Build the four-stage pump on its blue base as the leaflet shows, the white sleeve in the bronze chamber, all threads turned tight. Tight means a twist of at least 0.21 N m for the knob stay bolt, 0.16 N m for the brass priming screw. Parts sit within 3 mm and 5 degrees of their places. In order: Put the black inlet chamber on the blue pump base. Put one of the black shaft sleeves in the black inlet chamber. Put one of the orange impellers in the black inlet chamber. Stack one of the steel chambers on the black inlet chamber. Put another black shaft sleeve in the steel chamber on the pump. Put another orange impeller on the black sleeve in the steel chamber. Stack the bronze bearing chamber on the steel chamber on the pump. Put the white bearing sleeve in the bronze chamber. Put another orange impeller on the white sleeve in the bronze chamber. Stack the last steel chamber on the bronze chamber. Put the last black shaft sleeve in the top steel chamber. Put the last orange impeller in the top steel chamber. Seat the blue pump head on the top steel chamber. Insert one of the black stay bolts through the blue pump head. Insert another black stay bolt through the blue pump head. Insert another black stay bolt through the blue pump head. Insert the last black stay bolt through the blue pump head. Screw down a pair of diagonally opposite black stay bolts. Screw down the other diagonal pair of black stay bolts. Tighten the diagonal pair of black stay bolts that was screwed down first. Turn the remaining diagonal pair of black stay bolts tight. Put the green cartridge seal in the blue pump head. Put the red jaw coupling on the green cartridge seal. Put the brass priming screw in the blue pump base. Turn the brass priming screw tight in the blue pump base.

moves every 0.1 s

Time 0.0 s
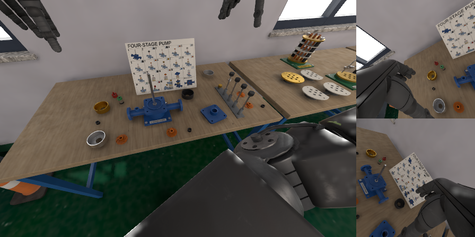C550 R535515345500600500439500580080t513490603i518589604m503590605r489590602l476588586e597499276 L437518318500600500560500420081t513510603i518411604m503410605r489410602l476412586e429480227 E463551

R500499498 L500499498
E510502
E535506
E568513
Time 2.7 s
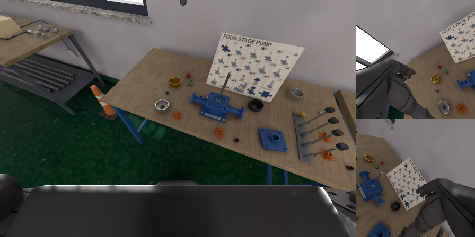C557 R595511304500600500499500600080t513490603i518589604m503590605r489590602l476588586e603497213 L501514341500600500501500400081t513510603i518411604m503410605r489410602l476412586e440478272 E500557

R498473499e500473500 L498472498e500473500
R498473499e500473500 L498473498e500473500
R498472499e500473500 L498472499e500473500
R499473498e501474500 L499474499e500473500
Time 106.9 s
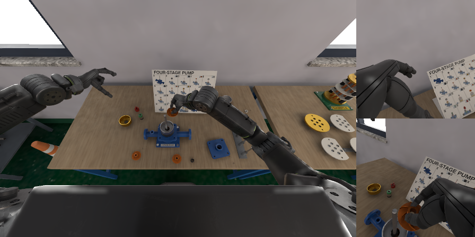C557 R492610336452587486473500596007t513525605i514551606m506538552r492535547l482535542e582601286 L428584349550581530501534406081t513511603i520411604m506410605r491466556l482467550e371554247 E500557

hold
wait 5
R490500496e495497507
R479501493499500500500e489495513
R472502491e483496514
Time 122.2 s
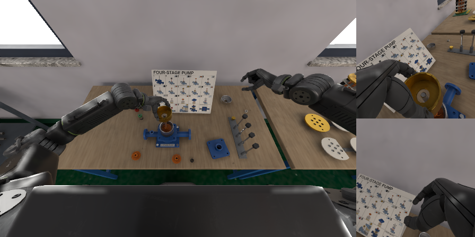C557 R568585351449581529499466594015t513520604i513559605m505537562r492534555l482533550e628555251 L480614334530594484451500413073t512503604i520417605m505418606r492465547l482465543e394586278 E500557

L499548499
L499551499500500499500
L499548498
L499541498500500500500
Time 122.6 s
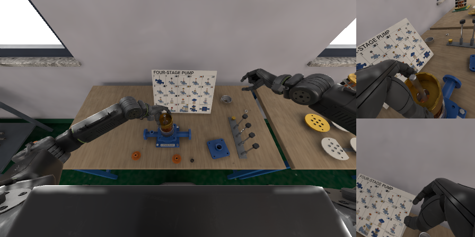C557 R568585351449581529499466594015t513520604i513559605m505537562r492534555l482533550e628555251 L481631334531594483451500413073t512503604i520417605m505418606r492465547l482465543e396592275 E500557

L499530498
L499520499
L499513499
L499509499
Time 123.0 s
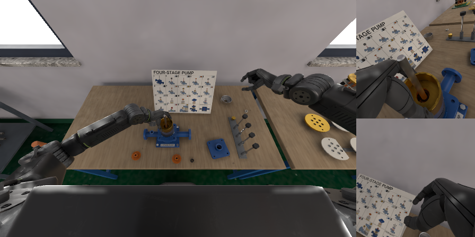C557 R568585351449581529499466594015t513520604i513559605m505537562r492534555l482533550e628555251 L481640334530594483451500413073t512503604i520417605m505418606r492465547l482465543e397595273 E500557

hold
hold
hold
hold
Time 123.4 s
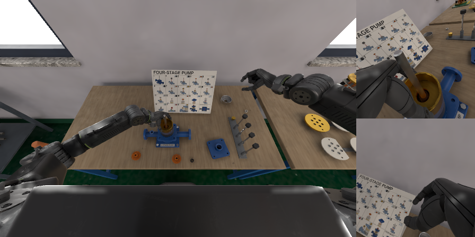C557 R568585351449581529499466594015t513520604i513559605m505537562r492534555l482533550e628555251 L480641334530594483451500413073t513503604i520417605m505418605r492465547l482465543e398595273 E500557

hold
Rt500497501i500504501m500500503
Rt500488502i501513502m500502517
Rt500477501i505523501m499519536
Rt500474498i505523498m498546538
Rt500480497i505517497m500546526
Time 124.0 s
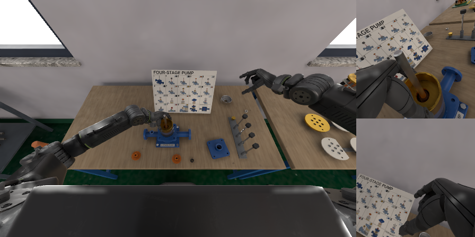C557 R568585351449581529499466594054t513500606i516581607m503552597r492534555l482533550e628555251 L480641334530594483451500413073t513503604i520417605m505418605r492465547l482465543e398595273 E500557

Ri503508497m502533508
Rm502517500
hold
R499501498t500502501i501499500m500496500 L499500499t501477501i499514502m500511500r500499500
